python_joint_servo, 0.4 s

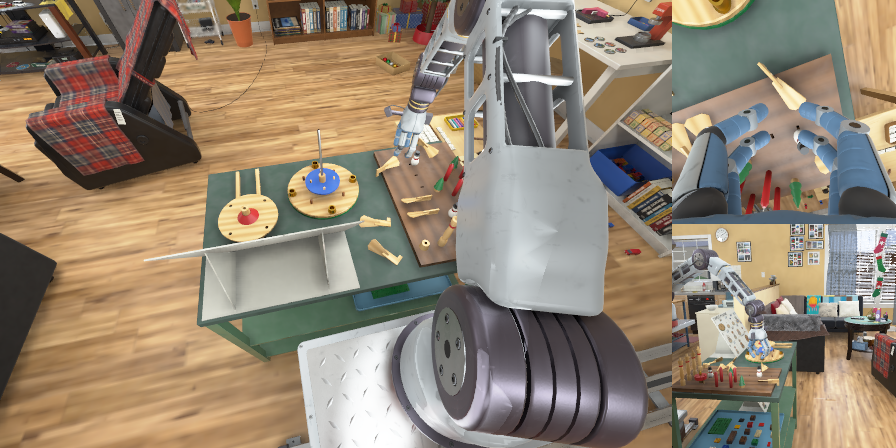R joints 19 60 76 7 44 -5, 880 -203 113, 4 8 -100, 94 -33 1, 33, tips 18 -25 147, 18 25 147, -18 25 146, -18 -25 147. Torso joints 504. Base. Camera 230 174 703, 55 -13 -82, -22 -98 0
arm.servo_j([0.334, 1.039, 1.330, 0.124, 0.762, -0.082])
arm.gripper.move(0.033)
arm.move_thumb(0.018, -0.025, 0.147)
arm.move_index(0.018, 0.025, 0.147)
arm.move_middle(-0.018, 0.025, 0.146)
arm.move_ring(-0.018, -0.025, 0.147)
torso.move(0.504)
base.move(0.000, 0.000, 0.000)

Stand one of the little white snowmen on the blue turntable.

arm.servo_j([0.321, 1.119, 1.171, -0.179, 0.846, 0.063])
arm.move_middle(-0.018, 0.026, 0.147)
